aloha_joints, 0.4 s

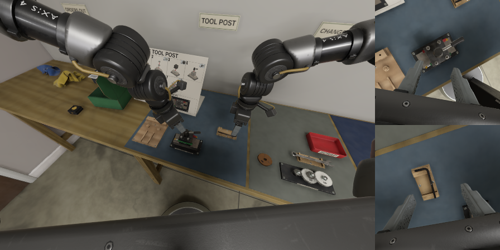R joints 117 35 -119 122 -68 12 -69, 452 -245 123, 0 0 -100, -90 44 0, 80. L joints 125 11 -114 124 -44 4 -40, 431 6 183, 15 -31 -94, -90 -44 0, 50. Torso joints 730. Base. Head -4 51. Camera 126 -6 558, 62 -5 -78, -8 -100 0
[2.176, 0.190, -1.993, 2.161, -0.765, 0.074, -0.694, 0.45, 2.037, 0.606, -2.071, 2.138, -1.181, 0.205, -1.211, 0.73, 0.730, 0.000, 0.000, 0.000, -0.076, 0.897]

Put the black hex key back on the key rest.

done
